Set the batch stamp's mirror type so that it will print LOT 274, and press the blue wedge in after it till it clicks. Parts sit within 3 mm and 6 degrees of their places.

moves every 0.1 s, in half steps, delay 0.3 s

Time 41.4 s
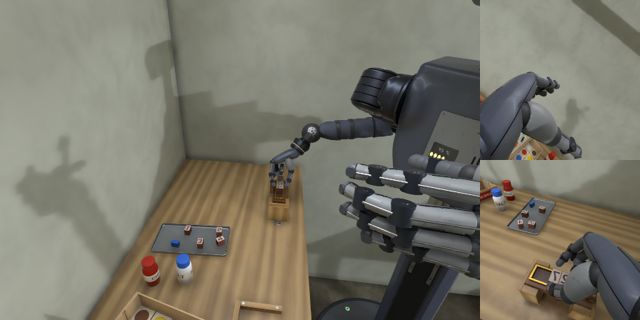C531 R536652462492585448401498513022t516520625i515569626m506545564r490542557l478541551e641598474 L535536304442515580581521555096t515512623i521394624m504394625r487393622l472396602e617608285

R409504429508472500500m500500505r500499504
R409510429508470502500t500501500r500499503l501500502
R412518427508470502500r500500502l501500502
R414524427508470500500
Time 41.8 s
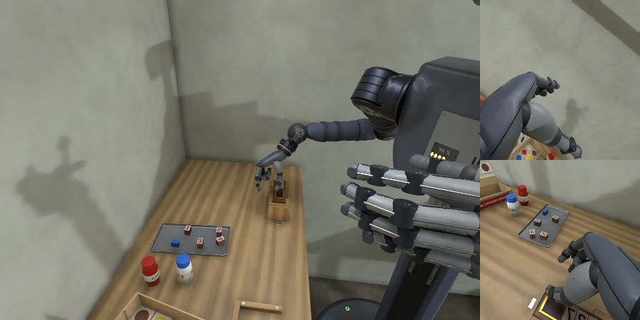C531 R522650451498587451400498500028t515517625i514576626m506543572r490541563l478539556e629605479 L535536304441515580581521555096t515512623i521394624m504394625r487393622l472396602e617608285

R413530429508470500500r500500501l500500502
R415536432508470502500
R421548433508470502500
R428554437508472502500
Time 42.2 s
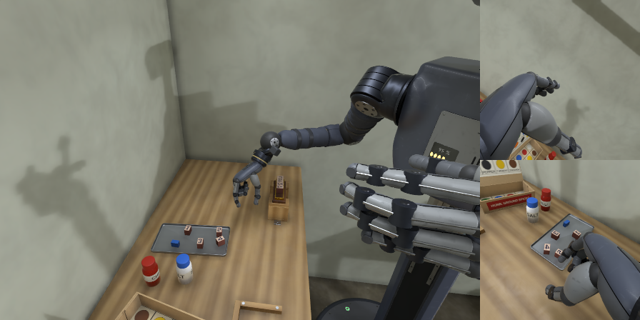C531 R503654436509590457403499477027t515517625i514577626m506543574r490541566l479539558e602612485 L535536304441515580581521555096t515512623i521394624m504394625r487393622l472396602e617608285

R441554450506480501500
R459548464503486503500
R478532479502492502500
R492516490
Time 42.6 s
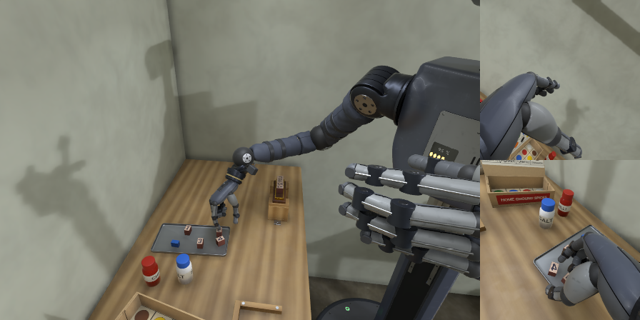C531 R487665422517592465410500456027t515517625i514577626m506543574r490540566l478539559e575616482 L535536304441515580581521555096t515512623i521394624m504394625r487393622l472396602e617608285

R498506498500498500500
hold
hold
hold
